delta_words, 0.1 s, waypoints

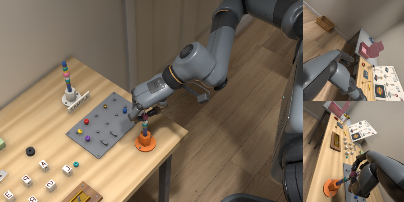R -21 977 745, -20 98 6, -92 -17 -35, 5, tips 17 31 107, 25 60 109, 6 45 63, -13 42 57. L 48 756 215, -85 26 46, 34 -39 86, 96, tips 17 13 122, 29 -106 123, 6 -107 125, -18 -107 121. Base. Camera 1099, 0 77 63, 100 0 0

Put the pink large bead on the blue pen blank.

R down 6 tipaway 0 close 5t501505499i500496498m500500500r500499501 L right 0 B501500500
